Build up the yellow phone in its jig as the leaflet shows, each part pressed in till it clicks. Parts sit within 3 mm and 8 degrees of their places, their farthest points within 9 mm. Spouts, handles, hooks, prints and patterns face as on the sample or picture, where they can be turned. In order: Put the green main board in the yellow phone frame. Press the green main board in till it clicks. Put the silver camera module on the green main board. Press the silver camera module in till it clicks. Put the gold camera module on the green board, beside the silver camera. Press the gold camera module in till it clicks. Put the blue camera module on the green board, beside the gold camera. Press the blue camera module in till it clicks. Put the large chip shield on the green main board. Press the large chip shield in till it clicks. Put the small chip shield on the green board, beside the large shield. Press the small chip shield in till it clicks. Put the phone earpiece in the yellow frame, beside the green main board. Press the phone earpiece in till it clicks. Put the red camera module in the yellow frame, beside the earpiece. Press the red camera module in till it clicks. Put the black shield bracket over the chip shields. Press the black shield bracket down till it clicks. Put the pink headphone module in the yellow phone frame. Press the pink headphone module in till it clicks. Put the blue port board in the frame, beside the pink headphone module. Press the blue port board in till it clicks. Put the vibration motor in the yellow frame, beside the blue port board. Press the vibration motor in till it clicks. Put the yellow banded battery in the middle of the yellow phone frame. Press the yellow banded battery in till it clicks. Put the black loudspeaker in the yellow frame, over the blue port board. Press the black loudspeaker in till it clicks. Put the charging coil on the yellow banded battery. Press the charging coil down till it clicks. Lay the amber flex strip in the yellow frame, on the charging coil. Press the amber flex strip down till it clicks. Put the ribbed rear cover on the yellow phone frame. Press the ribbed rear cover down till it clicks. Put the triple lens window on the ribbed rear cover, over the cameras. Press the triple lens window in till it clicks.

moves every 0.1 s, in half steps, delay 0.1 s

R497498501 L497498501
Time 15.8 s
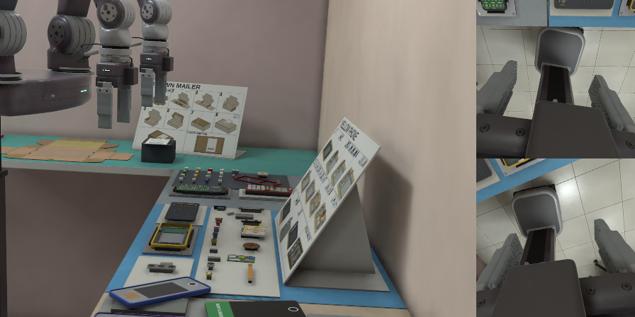C511 R435551588500600500481500402094e398436598 L447547662500600500482500402094e410435684

B501497500
B504491500
B508482500
B512472501
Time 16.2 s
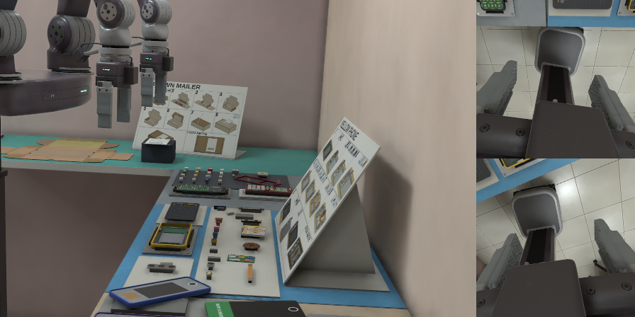C511 R436551586500600499481500402094e398436597 L447547661500600500482500402094e410435682

B516462501
B520455501
B522449501
B524443501
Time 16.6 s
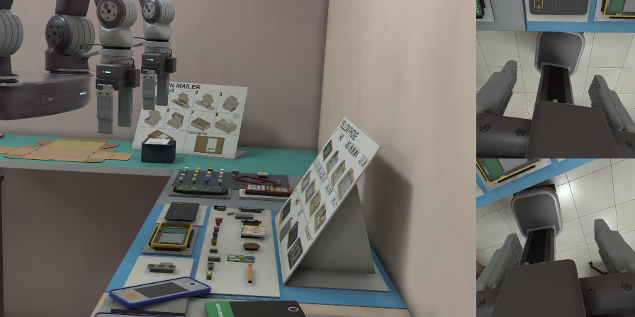C511 R440551568500600500481500402094e402436581 L451547642500600500482500402094e413435667

B526439501
B528437501
B528436501
B527436501
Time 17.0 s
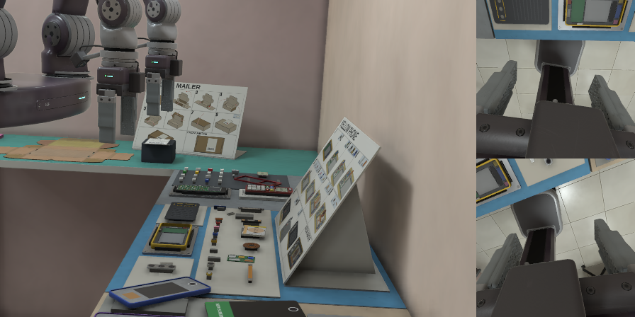C511 R446551541500600500482500402094e408436555 L457547615500600500482500402094e419435640

B527438502
B526441502
B523445501
B520451501
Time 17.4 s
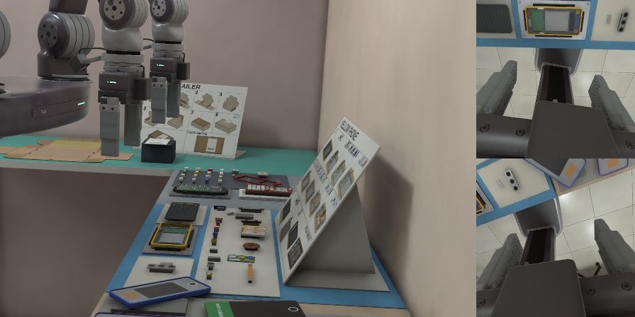C511 R453551513500600500482500402094e414436527 L463547587500600500483500402094e425435612

B518459501
B515467500
B511475500
B506485500
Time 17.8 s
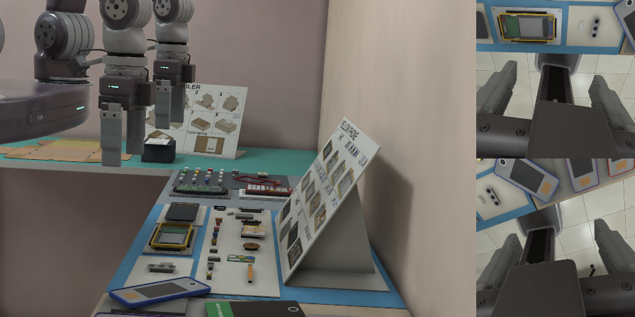C511 R457551495500600500482500402094e419436508 L467547570500600500483500402094e430435593

hold
hold
hold
hold
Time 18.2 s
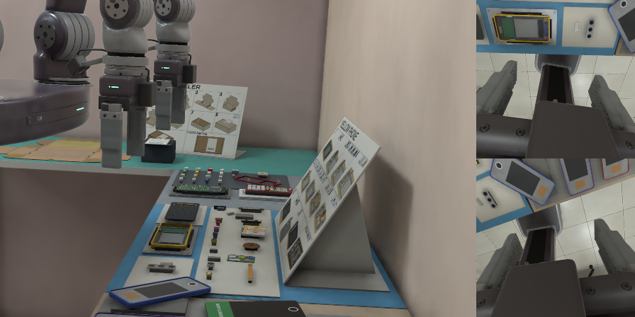C511 R457551494500600500482500402094e419436504 L467547568500600500483500402094e430435589

hold
hold
hold
hold
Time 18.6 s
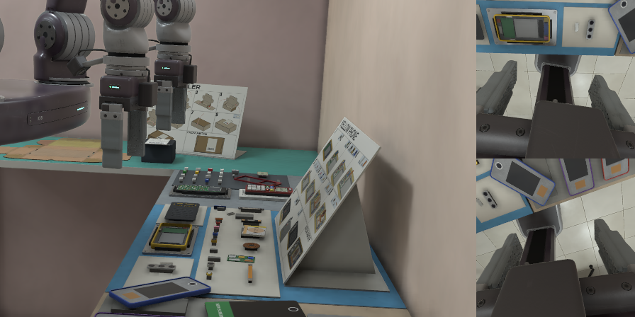C511 R458551493500600500482500402094e420436504 L468547568500600500483500402094e431435589

hold
R497494501 L510492502500500500482
R498488499 L526486500500498500465
R499480497 L545490496500496500500
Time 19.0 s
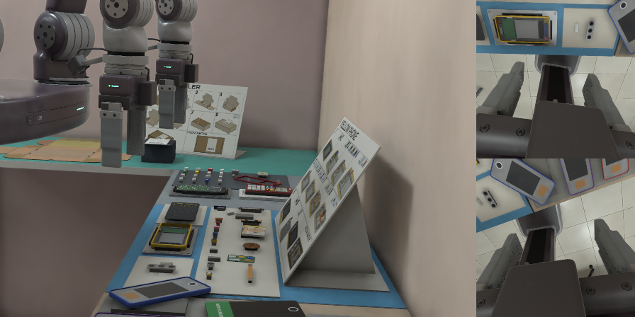C511 R457550493500600500482500402094e419436504 L469546568500600500483500401062e431435589

R499476497 L560498496500494500482
R499470497 L575506496500494500500
R500466496 L583514497501494498500
R498464495 L588522496499494497500
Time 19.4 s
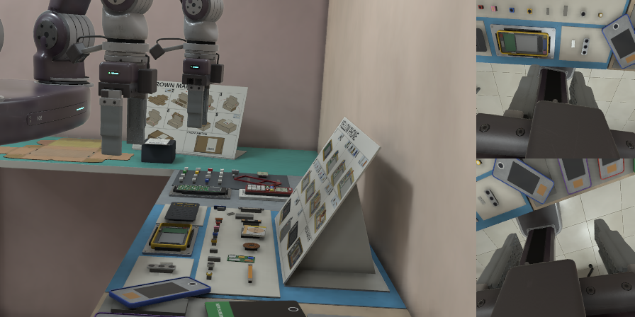C511 R457545492501600500482500402094e416434504 L483547567499600500487500401041e438439588

R498466495 L588528496499494497500
R497468497 L579532497499494497500
R497472497 L566534496501494498500
R496480499 L546532497
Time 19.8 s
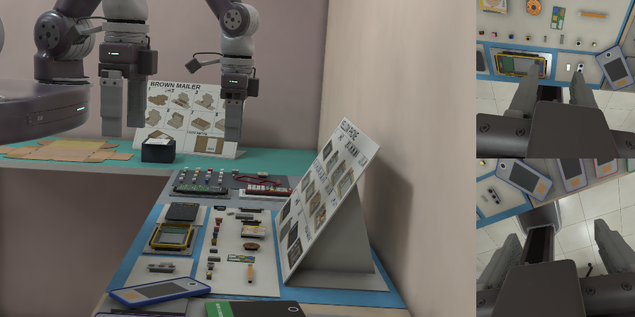C511 R458538491501600500482500402094e411431505 L501553566499600500491500400041e452448585

R498488499 L529528499499498497500
L511516500
R497496501
hold
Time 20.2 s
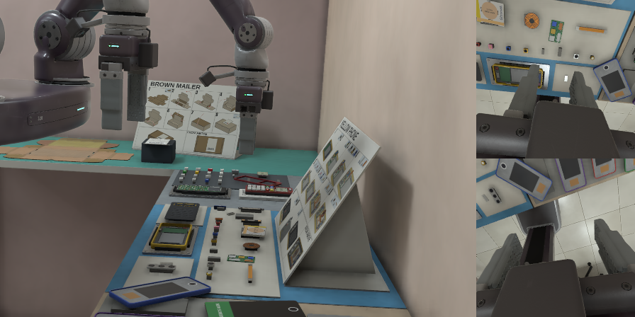C511 R458536491500600500482500402094e409431506 L507558565500600500493500400041e458454584

L497498501
hold
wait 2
R495498502 L497498503
hold
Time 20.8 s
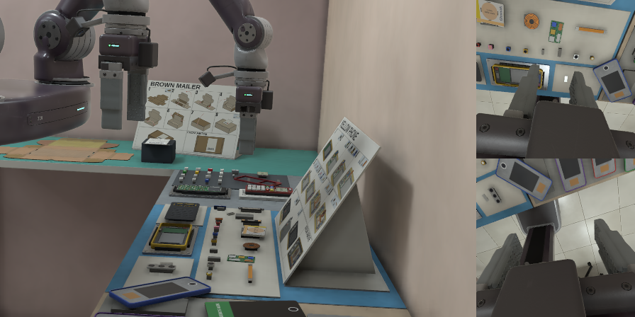C511 R458536491500600500482500402094e409431506 L506558565500600500493500400041e458454584

hold
hold
hold
R499500502 L498500499
R499508502e503510499 L497508501e501510498
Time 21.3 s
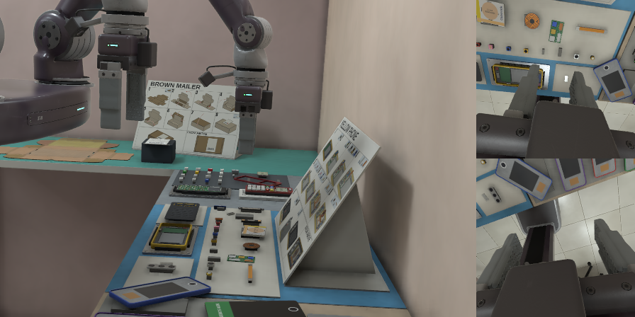C511 R457536491500600500482500402094e409431506 L506558566500600500493500400041e458454584

R497520501e502522501 L497518501e501522498
R497530501e500534500 L497530501e500534500
R497538501e503540499 L499538502e503542499
R497548501e507544499 L499548502e505548498
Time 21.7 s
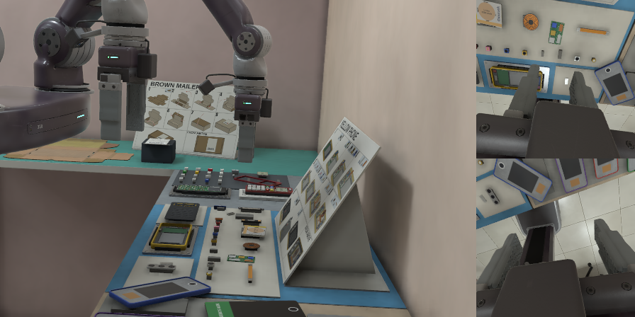C511 R457541491500600500482500402094e409435506 L506563566500600500493500400041e458458584

R497548501e507544499 L497548501e505546498
R499542502e503542499 L497542501e503544499
R497540501e500542500 L497538501e500542500
R497540501e500542500 L497538501e501544498
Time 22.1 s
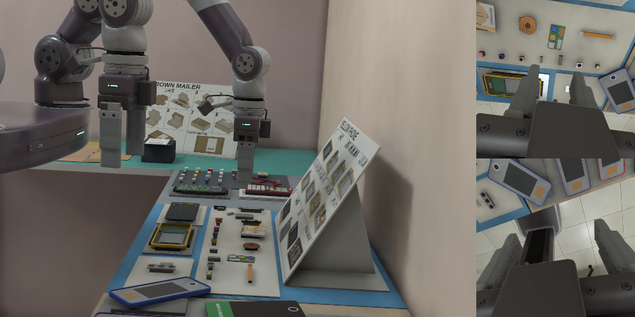C511 R457551491500600500482500402094e410444505 L506573566500600500493500400041e458467584

R497540501e503544499 L497542501e503544499
R499538502e502542501 L500540500e503544499
R497540501e503542499 L500540500e503542499
R497540501e503540499 L497538501e500540500
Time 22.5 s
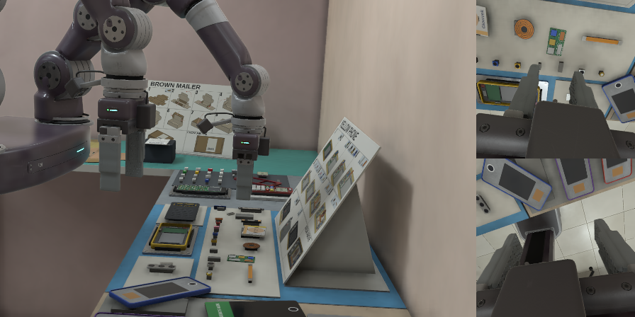C511 R457560491500600500482500402094e410453505 L506582565500600500493500400041e459476584

R497536501e500540500 L497536501e500540500
R497538501e500542500 L497538501e500542500
R497540501e503542499 L497540501e500544500
R497540501e503542499 L497540501e503544499
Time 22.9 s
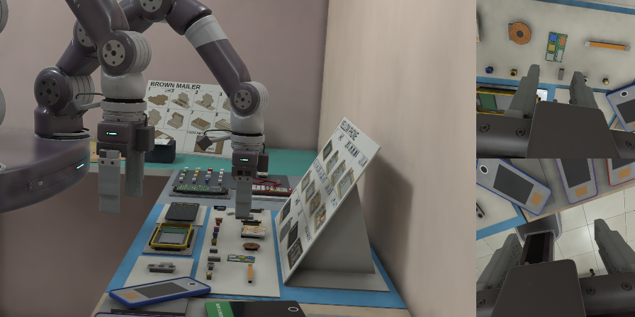C511 R457569491500600500482500402094e410461505 L506591566500600500493500400041e458485584

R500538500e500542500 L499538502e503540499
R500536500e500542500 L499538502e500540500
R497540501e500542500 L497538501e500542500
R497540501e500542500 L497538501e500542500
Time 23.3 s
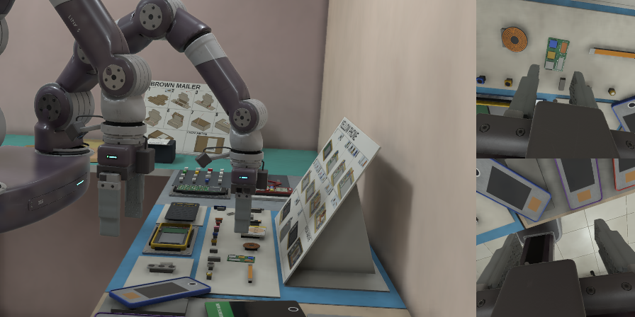C511 R457577491500600500482500402094e410470505 L506599566500600500493500400041e459494584

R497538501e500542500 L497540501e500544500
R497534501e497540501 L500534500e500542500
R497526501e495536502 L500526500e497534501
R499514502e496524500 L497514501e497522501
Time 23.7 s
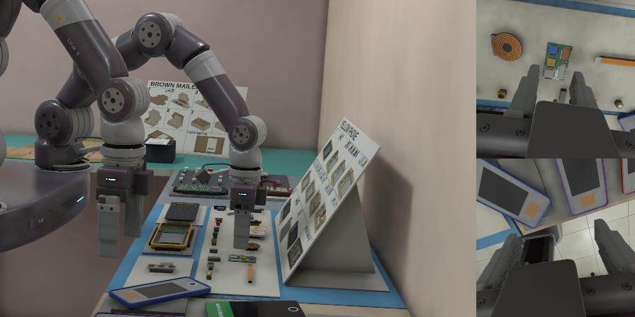C511 R457586491500600500482500402094e410479506 L506607565500600500493500400041e458502584

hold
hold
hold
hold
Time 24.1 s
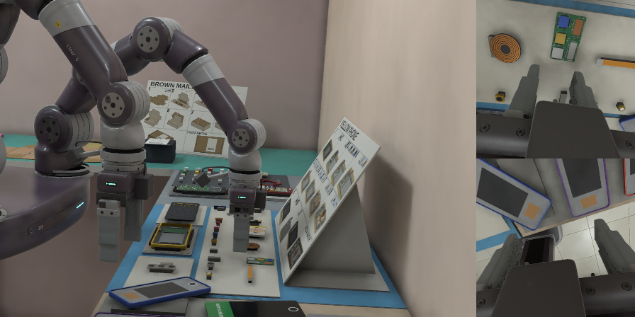C511 R457587491500600500482500402094e409482506 L506608566500600500493500400041e458505584

hold
L509494499
L521492496500498500500
L535494493
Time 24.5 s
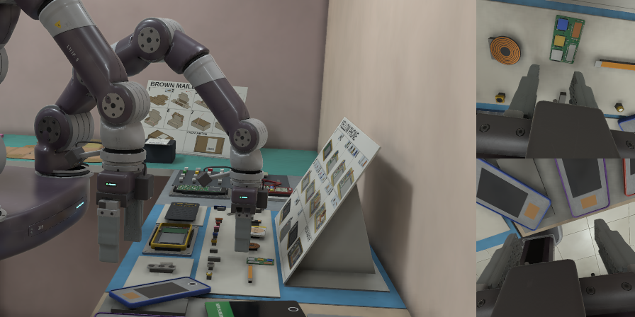C511 R457587491500600500482500402094e409482506 L508608565500600500493500400041e458505584

L542500491502498501500
L538506491
L524510494
L510506497
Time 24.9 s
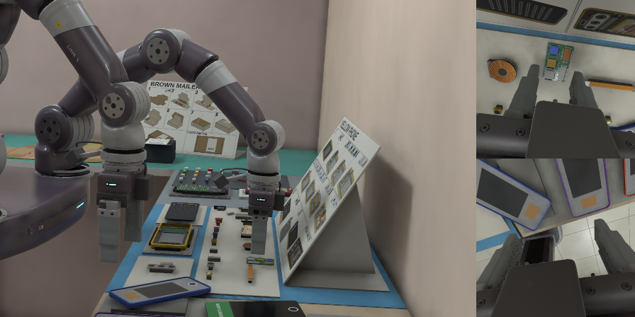C511 R457587491500600500482500402094e409482506 L516609563499600501494501400041e463510583

hold
hold
hold
L499510502
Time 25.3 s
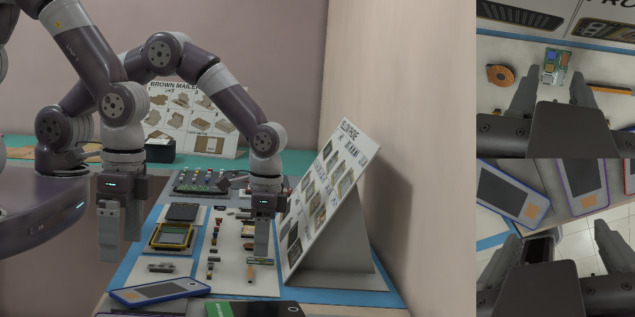C511 R457587491500600500482500402094e409482506 L516609563499600501494501400041e463512582

L499522502
L499526502
L499520502
L497512501
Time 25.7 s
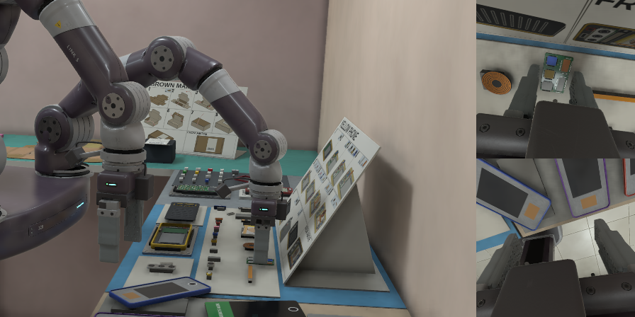C511 R457587491500600500482500402094e409482506 L517614563499600501494501400041e465514582

hold
hold
hold
L498500499500500500490
hold
